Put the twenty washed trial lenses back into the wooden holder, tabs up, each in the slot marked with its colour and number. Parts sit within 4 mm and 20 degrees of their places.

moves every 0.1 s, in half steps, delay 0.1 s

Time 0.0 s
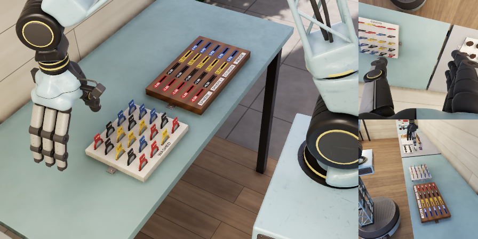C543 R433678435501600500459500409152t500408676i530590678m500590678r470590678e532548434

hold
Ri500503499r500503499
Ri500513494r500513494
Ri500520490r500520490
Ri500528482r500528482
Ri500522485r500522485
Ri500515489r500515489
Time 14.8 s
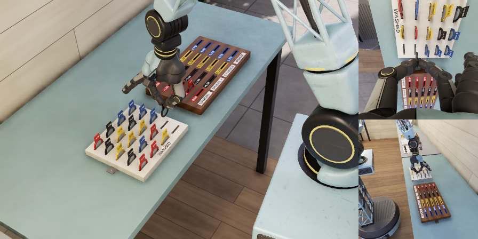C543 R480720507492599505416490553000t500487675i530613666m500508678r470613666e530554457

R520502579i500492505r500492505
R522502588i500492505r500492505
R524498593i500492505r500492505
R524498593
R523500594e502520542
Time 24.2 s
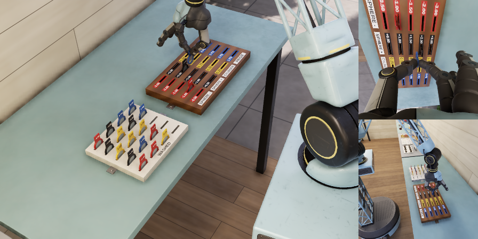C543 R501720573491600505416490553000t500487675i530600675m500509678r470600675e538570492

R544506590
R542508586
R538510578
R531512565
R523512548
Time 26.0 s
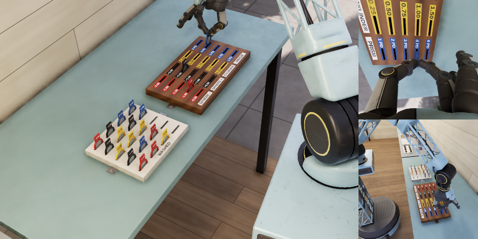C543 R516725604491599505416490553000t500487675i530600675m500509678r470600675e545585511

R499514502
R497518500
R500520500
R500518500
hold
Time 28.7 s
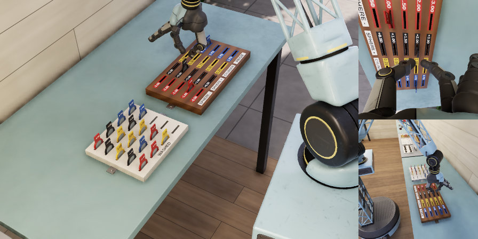C543 R496723570491599506416489553011t500481676i530623658m500516678r470623658e535572493

R447500412
R447500412
R448500414
R448500414
R448500414
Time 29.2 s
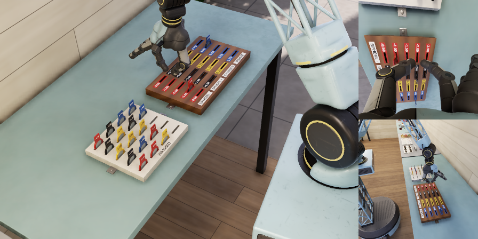C543 R482723547491599506416490553011t500481676i530624657m500516678r470624657e528566481

R449504412
R448508414
R450512418e463496456
R455518424
R462520438
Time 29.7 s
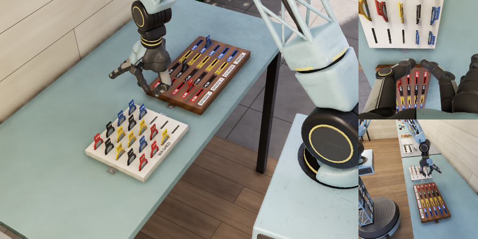C543 R468725523492599506416490553011t500481676i530624657m500516678r470624657e520563468

R473518453
R482512471
R490510484
R497508495
R498506499
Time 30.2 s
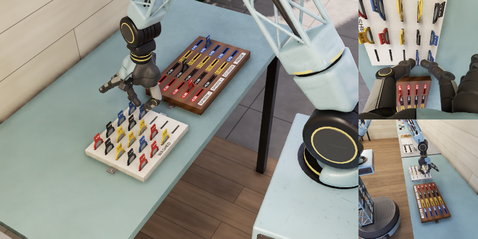C543 R462730514492599506416490553011t500481676i530624657m500516678r470624657e514565463

hold
hold
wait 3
R500502500t500503500m500496500
R502504501t500505500m500494500
hold
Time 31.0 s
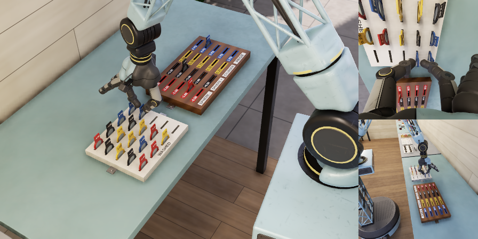C543 R462730514492599506416490553009t500482676i530624657m500514678r470624657e514565463

Rt500505500m500494500
Rt500505500
Rt500501499m500497498
R501492498t500504498i500497503m500491496r500497503
R501480498t500507496i500493506m500486493r500493506
R500466500t500509496i500493506m500485493r500493506
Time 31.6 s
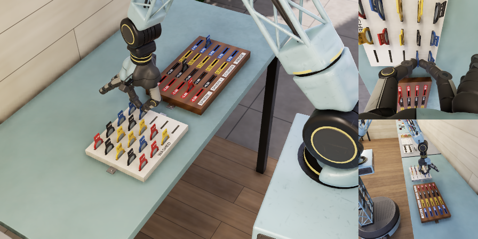C543 R462730514492599506416490553000t500486676i530624657m500509678r470624657e514565463

R502460501t500509496i500492506r500492506
R508462509i500492506r500492506
R517468521i500492506r500492506
R530482539i500492505r500492505
R545494553i500492505r500492505
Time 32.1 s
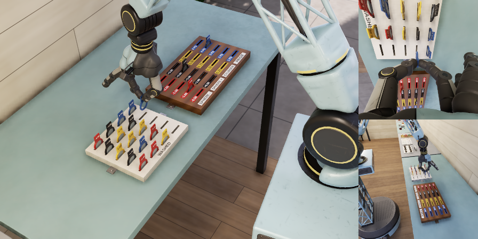C543 R464721516491599506416490553000t500487675i530613667m500508678r470613667e519560460

R556500564i500492505r500492505
R564500573i500492505r500492505
R568500579i500492504r500492504
R568500579
R566500577
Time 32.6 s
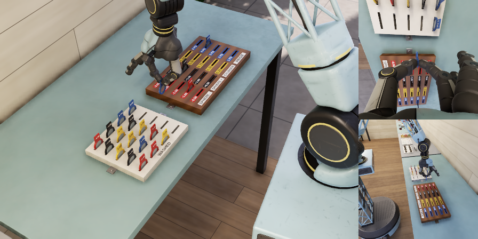C543 R479720534491599505416490553000t500487675i530601674m500508678r470601674e527561471

R566500577i500496502r500496502
R566500577
R566500577
R566500577
R568500579
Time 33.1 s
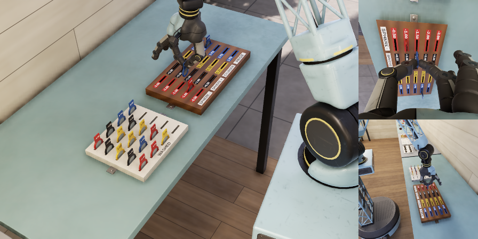C543 R497720555491599505416490553000t500487675i530595676m500508678r470595676e537563483

R568498579
R566500577
R565502576
R565504576
R563508572
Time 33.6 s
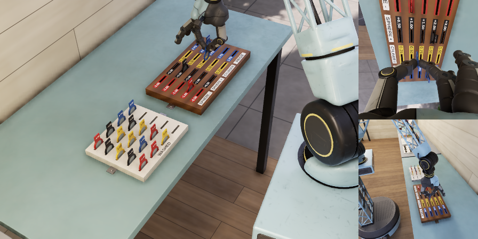C543 R516720577491599505416490553000t500487675i530594677m500508678r470594677e546569495

R559512567
R548512555
R536510541
R523508526
R512508514
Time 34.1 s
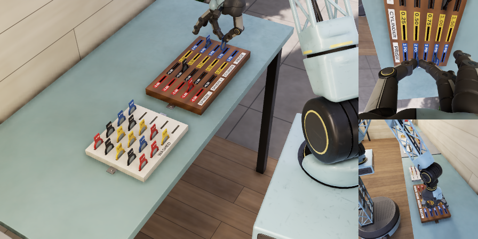C543 R530723593491599505416490553000t500487675i530594677m500508678r470594677e552576505

R505506507
hold
R500502497
R498502499
hold
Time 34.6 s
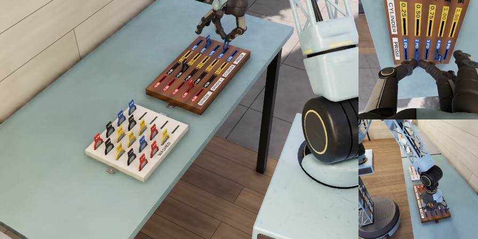C543 R532725595491599505416490553000t500487675i530594677m500508678r470594677e553577507

hold
hold
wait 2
R502502501e493502499
R500506503
R499512502
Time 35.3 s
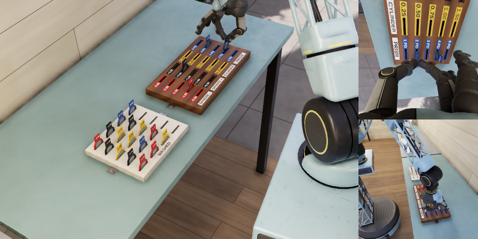C543 R532725595491599505416490553000t500487675i530594677m500508678r470594677e552578507

R500518500
R501520498
R500518500
R500510500
hold
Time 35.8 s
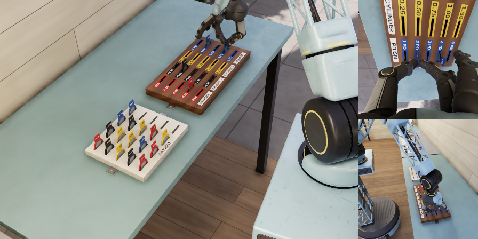C543 R532730595491599505416490553000t500487675i530594677m500508678r470594677e552580509

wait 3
R500502500t500505498m500493497
R500504500t500499500m500499500
Rm500501500
Rt500499500
Rt500499500m500501500
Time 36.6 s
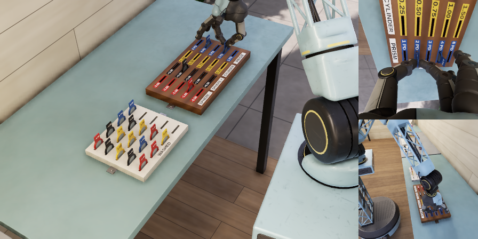C543 R532730595491599505416490553001t500486676i530594677m500510678r470594677e552580509

R500498500t500499500
R500488500t500496500m500504500
R498476496
R491468488i500506497m500504500r500506497
R480470480t500499500i500517491m500503500r500517491
R463482466i500519489r500519489
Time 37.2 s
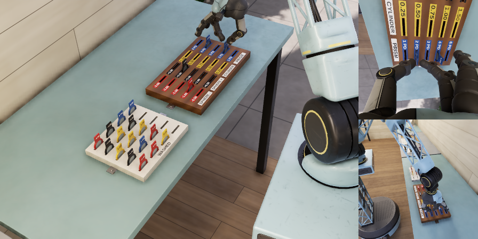C543 R531726594491599505416489553009t500482676i530595676m500514678r470595676e552578507

R449494452i500518489r500518489
R437500438i500513490r500513490
R427500430i500511491r500511491
R426500426
R426500426i500505496r500505496
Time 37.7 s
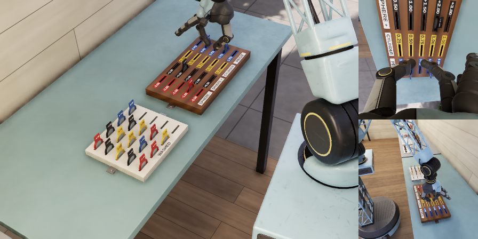C543 R516724581491599506416490553011t500482676i530619661m500516678r470619661e545572498

R426498426
R424500428i500501499r500501499
R424500428
R426500426
R426500426i500503497r500503497
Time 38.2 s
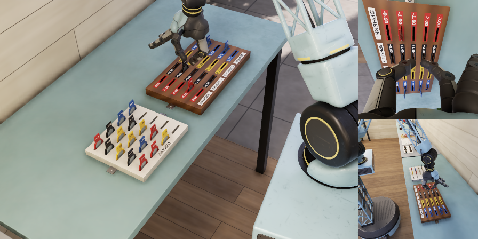C543 R496724561491599506416490553011t500482676i530623659m500516678r470623659e534567487

R426500426
R426500426
R424500428
R424500425
R426500426
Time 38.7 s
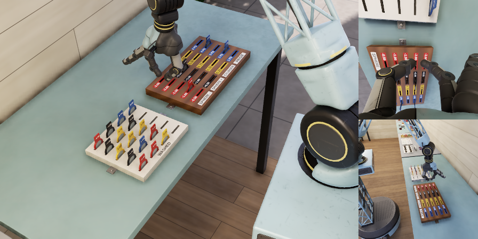C543 R476724541492599506416490553011t500482676i530622659m500516678r470622659e524565476

R430500430
R435502437
R447512448
R460524461
R474528477
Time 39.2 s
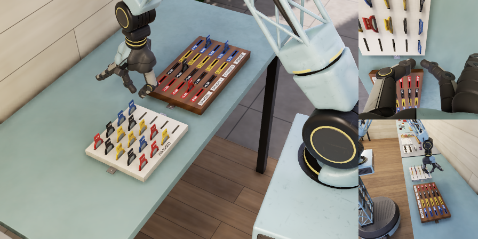C543 R458725523492600506416490553011t500482676i530622659m500516678r470622659e514566465

R484524488
R495516493
R500510497
hold
hold
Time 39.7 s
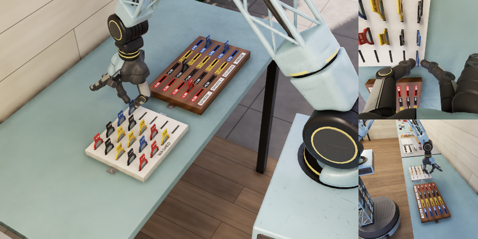C543 R454730519492600506416490553011t500482676i530622659m500516678r470622659e509569466

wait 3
Rt500503500i500503497m500496500r500503497
R498500499t500505500m500494500
hold
Rt500505500i500503497m500494499r500503497
Rt500505500
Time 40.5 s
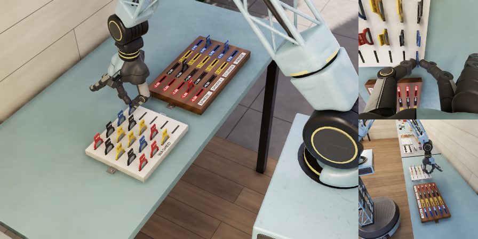C543 R454730519492599506416490553003t500485676i530621660m500511678r470621660e509569466

Rt500501500
R500490500t500504498i500501499m500491496r500501499e499496489
R500476500t500507496i500497502m500486493r500497502
R500458500t500509496i500494505m500485493r500494505
R503446502t500509496i500493505r500493505
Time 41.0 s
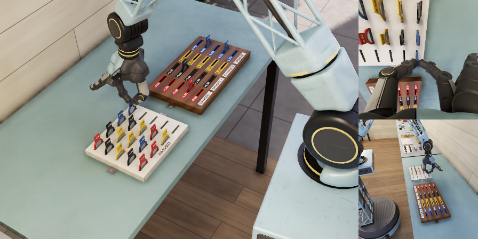C543 R453728519492599506416490553000t500487676i530619662m500509678r470619662e510568464

R510444510i500495504r500495504
R520450520i500496503r500496503
R532460537i500494504r500494504
R545474553i500497502r500497502
R556486564
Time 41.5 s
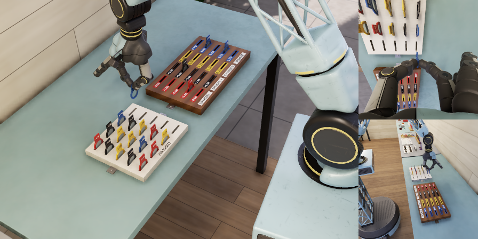C543 R458715524491599506416490553000t500487675i530610669m500509678r470610669e518561461

R564496573i500498501r500498501
R568500579
R568502579
R568500579i500497502r500497501
R568500576
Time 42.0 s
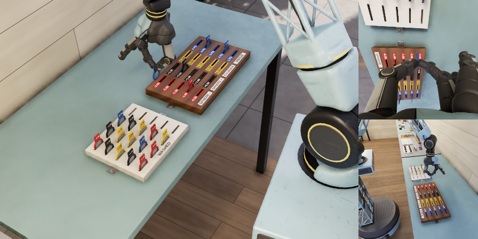C543 R474713543491599505416490553000t500487675i530605672m500509678r470605672e526562471

R568498576r500496502
R568500576i500499500r500494503
R568500579i500501499
R568500579
R569500577i500498501r500497501
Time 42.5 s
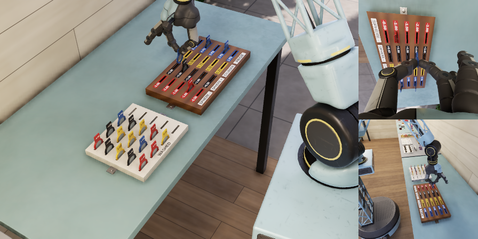C543 R493713564491599505416490553000t500487675i530603673m500509678r470599675e534565483

R568500576
R566506577i500496502r500497501
R568514576
R564524573
R558530566i500498501
